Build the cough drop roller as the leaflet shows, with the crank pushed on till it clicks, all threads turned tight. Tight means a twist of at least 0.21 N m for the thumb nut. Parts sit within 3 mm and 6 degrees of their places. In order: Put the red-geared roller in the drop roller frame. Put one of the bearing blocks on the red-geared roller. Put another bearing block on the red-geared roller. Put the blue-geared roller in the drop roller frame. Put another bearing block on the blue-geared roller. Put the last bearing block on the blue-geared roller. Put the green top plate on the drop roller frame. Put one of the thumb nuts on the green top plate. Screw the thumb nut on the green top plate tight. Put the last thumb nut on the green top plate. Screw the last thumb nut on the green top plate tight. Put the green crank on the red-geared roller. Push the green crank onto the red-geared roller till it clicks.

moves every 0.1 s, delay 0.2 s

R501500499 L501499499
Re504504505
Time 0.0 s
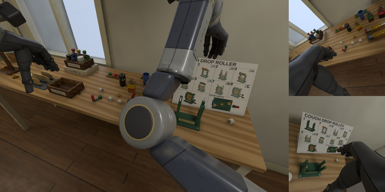C538 R543545362497600505576499564096t515488623i521606624m504606625r487607622l472604602e499550295 L422549337500600500496500400096t515512623i521394624m504394625r487393622l472396602e377551276

Re508510509
R502499498e512514512
Re513513512
hold
R501500499
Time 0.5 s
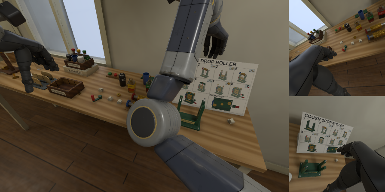C538 R544544362497600505576499564096t515488623i521606624m504606625r487607622l472604602e503554299 L422549337500600500496500400096t515512623i521394624m504394625r487393622l472396602e377551276

L501499498
hold
hold
hold
B501493500
B503480501
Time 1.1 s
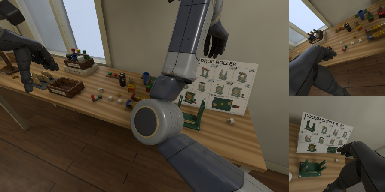C538 R543544362497600505576499564096t515488623i521606624m504606625r487607622l472604602e504554300 L422548337500600500496500400096t515512623i521394624m504394625r487393622l472396602e377551276

B506466502
B508455502
B509447501
B509443501
B509444502
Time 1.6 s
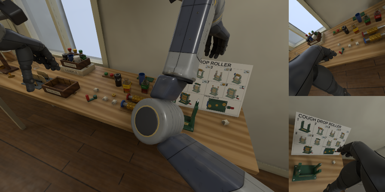C538 R545544362497600505576499564096t515488623i521606624m504606625r487607622l472604602e509554301 L423548338500600500496500400096t515512623i521394624m504394625r487393622l472396602e382550277

B509450502
B507459502
B505471501
B502486500
hold
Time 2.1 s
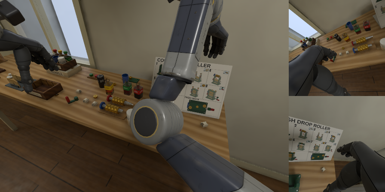C538 R543545362497600505576499565096t515488623i521606624m504606625r487607622l472604602e502554299 L422548337500600500496500400096t515512623i521394624m504394625r487393622l472396602e375551275

hold
hold
hold
hold
hold
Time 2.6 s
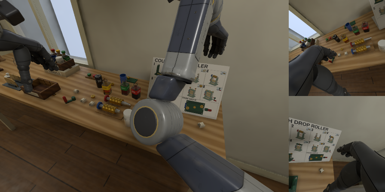C538 R543544362498600505576498565096t515488623i521606624m504606625r487607622l472604602e505554300 L422549337501600500496500400096t515512623i521394624m504394625r487393622l472396602e378551276

hold
hold
hold
hold
hold
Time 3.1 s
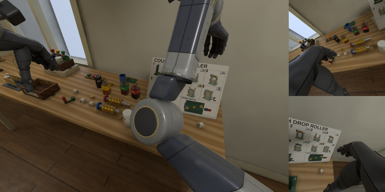C538 R543544362497600505576499564096t515488623i521606624m504606625r487607622l472604602e504554300 L422548337500600500496500400096t515512623i521394624m504394625r487393622l472396602e377551276

Li501500500r500511501l500502501
Li502500500m501500500r500542494l502524507
Li502500500m502500500r502563467l506554496
Lr503550448l507561468
Ll505538455
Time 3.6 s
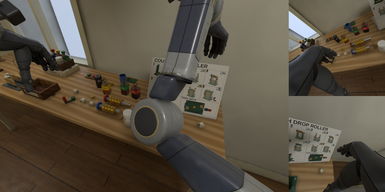C538 R544544362497600505576499564096t515488623i521606624m504606625r487607622l472604602e504554300 L422548337500600500496500400096t515512623i523395624m505394625r488438613l474424609e377551276

Ll501511465
Ll500500486
Lt500499500i501502501m500501500r500499495l500499494
R505500492503500503500e495500496 L504506505500501501500t500491501i501512501m500509500e500499500
R510501482508499507500e487500489 L509516515501502502500t500489501i500514501m500512500e500501501
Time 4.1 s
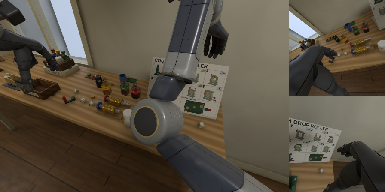C538 R543544362497600505576499564096t515488623i521606624m504606625r487607622l472604602e504554300 L422548337500600500496500400096t515512623i523395624m506394625r490460569l478462562e377551276

R514502473512499511500e480497482 L513526524501504503500t500486501i500511500m500512500l500499499e502505506
R518504465515499514500e479493479 L516533530501505504500t500488500i500510499m500512500e506511515
R521508462517499515500e483494482 L518536534501505504500t500488500i500510500m500512500e509515520
R521511462517499516500e491499491 L518537536501505504500i500503500m500503500e510516521
R520514463517499516500e498500498 L518538536502504504500t501476497i499511499m500511498r500500497l501500498e512519522
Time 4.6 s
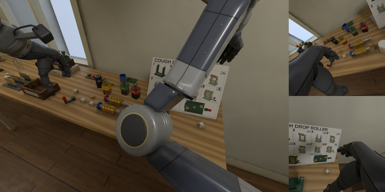C538 R549546350479594525575500566096t515488623i521606624m504606625r487607622l472604602e494552291 L427561350495600500490500400068t515495624i524413625m506411625r490459566l478461559e380554281

R519518465517499516500e502499502 L518538535502505504500t500495500i500503500m500503500r500500499l501500500e515523524
R518520467517499516500e507497507 L518538535502505504500t501480497i499512499m500513498r500500498l500500499e516522523
R517521469516499515500e513495512 L517537535502505504500t499510501i500496500m500498501r500500502l500500501e518518520
R513519475513499512500e514492512 L518537535502505504500e517516521
R510514482509499509500e512489509 L518538536501505504500e521515519
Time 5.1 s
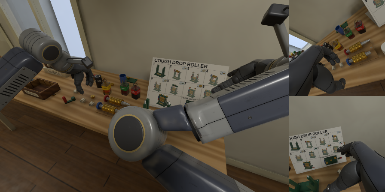C538 R558554332452570553574500567096t515488623i521606624m504606625r487607622l472604602e497551293 L436583370488599503481501402035t516474623i523425625m506424624r490460564l479461558e387564293

R506508489505500505500e508491505 L517538536501505504500e521514521
R503503495502500502500 L517537535502505504500e524513520
L517537535502505503500e526515519
L517538535502504503500e529514519
L517537534502504504500e531512518
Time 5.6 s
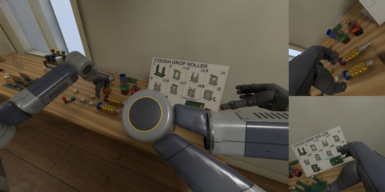C538 R561559326444557560573500568096t515488623i521606624m504606625r487607622l472604602e500547295 L445604390481598506471500404054t514488624i523418625m506418625r490460566l479461559e400571304

L516535534502505504500e534510518
L514530528502504503500
L511523520502503502500
L506513512501502502500
L502504504
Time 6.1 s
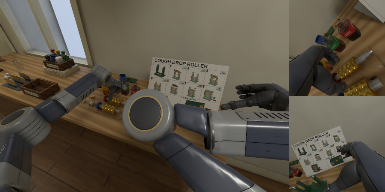C538 R561559326444557560573500568096t515488623i521606624m504606625r487607622l472604602e500547295 L454624408475596510463500407055t514488624i523418625m506418625r490460566l479461559e416576312

hold
hold
hold
hold
R501500498
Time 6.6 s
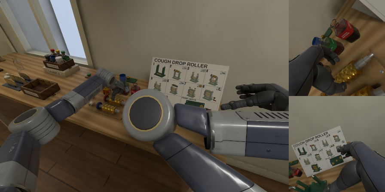C538 R561559326444557560573500568096t515488623i521606624m504606625r487607622l472604602e500547295 L454625410474596510462500407055t515488624i523418625m506418625r490460566l479461559e418577313

R502500497 L501498498
hold
hold
hold
L498509500
L496519501
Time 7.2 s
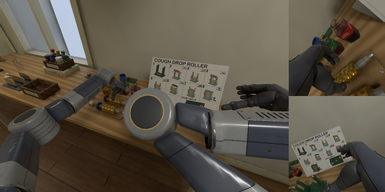C538 R561559326444557560573500568096t515488623i521606624m504606625r487607622l472604602e501547296 L454625410474596510462500407055t515488624i523418625m506418625r490460566l479461559e417577313

L496522501
L496518501
L497513500
L498508499
hold
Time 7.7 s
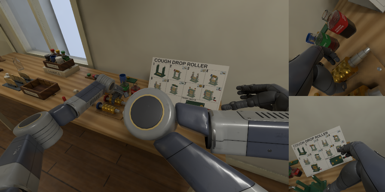C538 R561559326444557560573500568096t515488623i521606624m504606625r487607622l472604602e501547296 L452635411474596510462500407055t515488624i523418625m506418625r490460566l479461559e419582312

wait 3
Lt500495500i500504500m500504500
Lt500494500i500505500m500505500
Lt500494500i500505500m500505500
Lt500496500i500504500m500505500
Lt500496500i500504500m500505500
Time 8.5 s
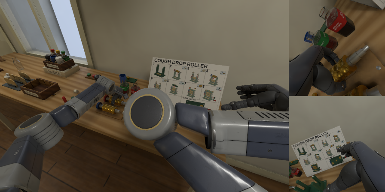C538 R561559326444557560573500568096t515488623i521606624m504606625r487607622l472604602e501547296 L452636411474596510462500407045t515483624i523423625m506423625r490460566l479461559e419582312

Lt500501500i500504500m500505500
Li500504501m501500500
Lt501490499i500503500m500505499r500500499
Lt503469492i499511498m500513496r500500497l500500498
Lt505454482i498520494m499522491
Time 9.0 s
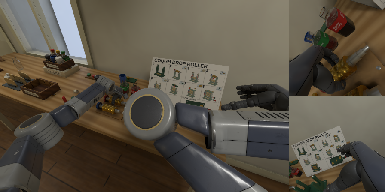C538 R561559326444557560573500568096t515488623i521606624m504606625r487607622l472604602e501547296 L452636411474596510462500407042t514483624i523427626m506426626r490460566l479461559e419582312

Lt506452479i498523493m499524490r500500497l501500497
L501495499t506452478i498525492m499526489r500500497
L501490499l501499498
L502482499r500500497l500500498
L503474499t505452477l500500498e498486502
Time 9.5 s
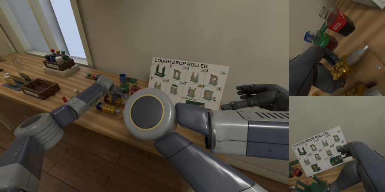C538 R561559326444557560573500568096t515488623i521606624m504606625r487607622l472604602e501547295 L452636410474596510462499407037t515479624i524427625m507427625r490460562l479460556e419582312

L503473497r500500497l500500498
L503474497
L503483497r499499498l500499498
hold
L502496498
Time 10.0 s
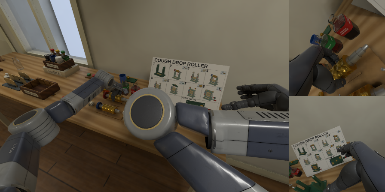C538 R561559325444557560573500568096t515488623i521606624m504606625r487607622l472604602e501546295 L452626410474596510462500407037t516479624i524427625m507427625r490459558l479460553e417577312

Lr500499499l500499499
hold
hold
L501494497r500499499
L501494497
